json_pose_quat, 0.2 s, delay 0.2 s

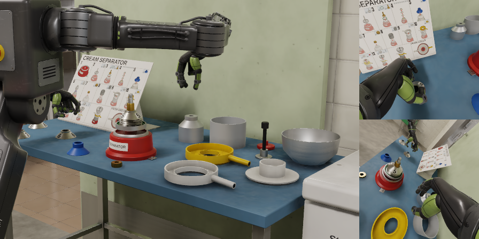R 497 -380 238, -1 0 -100, 50 87 0, 38, tips 15 20 124, 24 74 125, 6 73 125, -10 40 66, -21 39 59. L 576 95 79, -18 -44 -88, -93 36 1, 27, tips 17 -18 106, 17 -77 108, 7 -43 74, -10 -40 66, -21 -39 60. Base. Camera -1216 -840 524, 94 27 -22, 28 -96 1
{"right": {"position": [0.497, -0.380, 0.238], "rotation": [0.003, -0.257, -0.966, 0.001], "gripper": 0.038, "thumb": [0.015, 0.020, 0.124], "index": [0.024, 0.074, 0.125], "middle": [0.006, 0.073, 0.125], "ring": [-0.010, 0.040, 0.066], "little": [-0.021, 0.039, 0.059]}, "left": {"position": [0.576, 0.095, 0.079], "rotation": [0.203, 0.551, -0.798, 0.134], "gripper": 0.027, "thumb": [0.017, -0.018, 0.106], "index": [0.017, -0.077, 0.108], "middle": [0.007, -0.043, 0.074], "ring": [-0.010, -0.040, 0.066], "little": [-0.021, -0.039, 0.060]}, "base": [0.000, 0.000, 0.000]}

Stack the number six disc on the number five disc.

{"right": {"position": [0.497, -0.379, 0.238], "ring": [-0.010, 0.041, 0.066]}, "left": {"position": [0.586, 0.122, 0.045], "rotation": [0.201, 0.537, -0.809, 0.132], "gripper": 0.028, "index": [0.017, -0.076, 0.107], "middle": [0.007, -0.043, 0.075], "ring": [-0.010, -0.040, 0.065]}}
